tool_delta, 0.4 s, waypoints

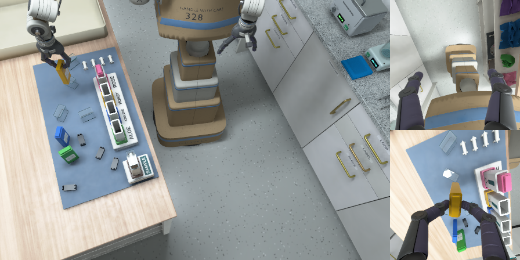R -447 1044 713, -1 100 0, 100 1 -1, 17, tips 0 -17 146, 0 17 146. L 266 959 778, 0 100 0, -99 0 -17, 126, tips 0 75 146, 0 -74 147. Base. Camera 1269, 9 91 40, 100 -10 0

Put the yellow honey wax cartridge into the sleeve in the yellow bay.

R455654449499500463485t500515493i500478490 L500500500 B500500500
